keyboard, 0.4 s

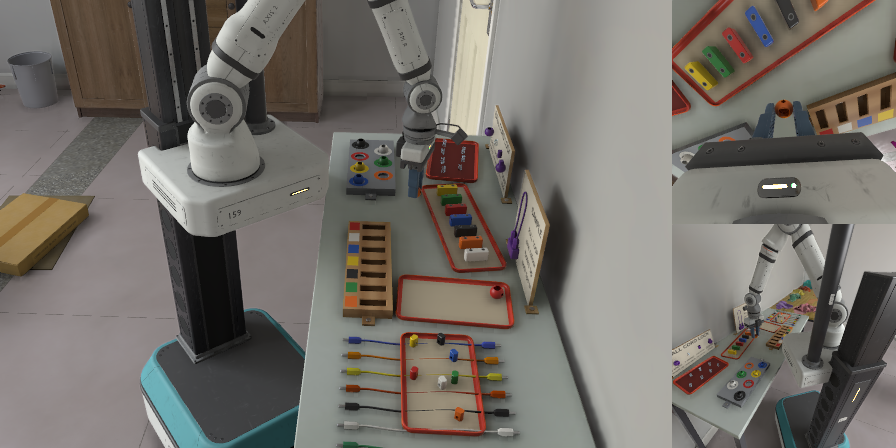R 176 755 1267, 0 100 -1, -36 -1 -93, 26. Base. Camera 846, 0 56 83, 100 0 0

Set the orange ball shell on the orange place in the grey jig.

> a29 w92 q8 x5
